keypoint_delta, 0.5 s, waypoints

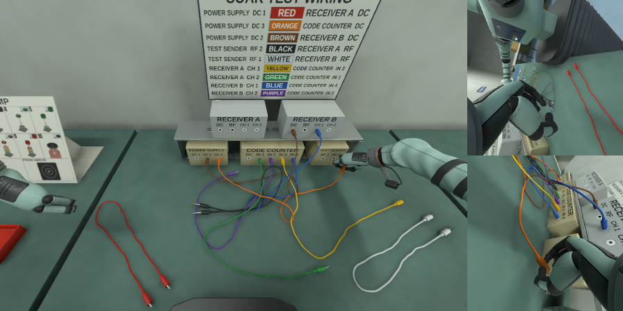R 399 515 412, 16 94 31, -89 0 45, 2, tips 14 28 90, 15 48 91, 5 38 54. L -352 352 182, 12 94 32, -94 0 34, 8, tips 15 -25 90, 14 -55 92, 5 -36 62. Base. Head 0 39. Camera 552, 0 73 68, 100 0 0

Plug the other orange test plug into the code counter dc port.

R432449421487503499494503492t503521487i504482488m500500499 L500500499496500502504499499t500500500i500500500m500499500 B500500500
